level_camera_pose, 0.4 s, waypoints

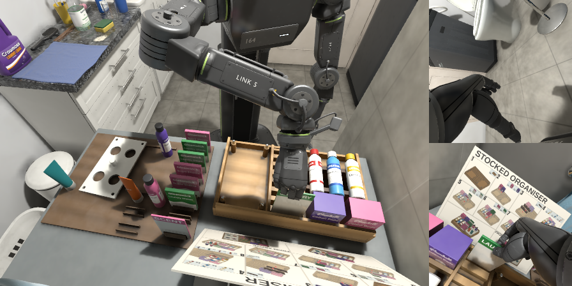R 162 485 241, 15 99 -8, -25 -3 -97, 0, tips 13 34 104, 14 46 105, 5 37 56, -8 35 50, -18 34 45. L 463 1037 874, -25 87 42, -88 -3 -47, 81, tips 13 10 103, 18 -89 104, 3 -90 105, -11 -90 102, -24 -88 86. Base. Camera 1428, -3 78 63, 100 4 0
R541621310515599492475497403000t500500500i500500500m500500500r500500500l500500500 L616759468475587542412497453081t500500500i500500500m500500500r500500500l500500500 B500500500

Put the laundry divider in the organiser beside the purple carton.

R540624310516598492474496403000t501505498i501495498r500499501
